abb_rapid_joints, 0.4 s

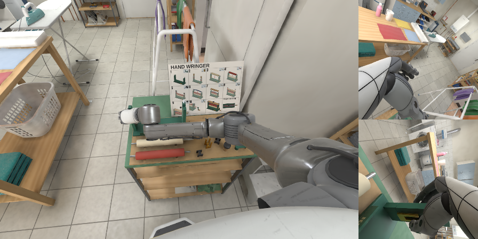R joints 45 21 -71 84 9 -36 0, 692 61 105, 64 -8 -77, 17 98 4, 36, tips 14 25 134, 25 77 136, 7 77 136, -11 77 131. L joints 65 82 -22 120 -108 80 -40, 591 240 643, 61 -69 -39, -58 -72 37, 104, tips 9 10 133, 25 -112 135, 6 -113 135, -11 -113 131. Torso joints 884. Base. Head -17 52. Camera 128 -20 756, 59 -18 -79, -29 -96 0
T_ROB_R: MoveAbsJ [45.0,21.5,-71.1,83.9,8.8,-36.3,-0.1], vmax, fine, tool0;
T_ROB_R: g_MoveTo 36.1;
T_ROB_R: Set_thumb [14.3,24.5,134.1];
T_ROB_R: Set_index [25.0,76.8,135.9];
T_ROB_R: Set_middle [6.7,76.9,135.5];
T_ROB_R: Set_ring [-11.4,77.2,131.1];
T_ROB_L: MoveAbsJ [64.5,81.8,-22.0,119.9,-107.7,79.6,-40.4], vmax, fine, tool0;
T_ROB_L: g_MoveTo 103.7;
T_ROB_L: Set_thumb [8.8,9.9,133.1];
T_ROB_L: Set_index [24.9,-112.5,134.8];
T_ROB_L: Set_middle [6.5,-112.5,135.3];
T_ROB_L: Set_ring [-11.4,-113.3,131.3];
Set_torso [884.1];
Set_base [0.0,0.0,0.0];
Set_head [-17.1,51.7];

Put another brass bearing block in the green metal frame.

T_ROB_R: MoveAbsJ [44.6,23.8,-71.8,93.3,7.2,-43.2,2.6], vmax, fine, tool0;
T_ROB_R: g_MoveTo 35.8;
T_ROB_R: Set_thumb [13.8,24.7,134.1];
T_ROB_R: Set_index [25.0,76.7,135.9];
T_ROB_R: Set_middle [6.6,77.0,135.5];
T_ROB_L: MoveAbsJ [64.6,81.8,-22.0,119.8,-107.6,79.7,-40.4], vmax, fine, tool0;
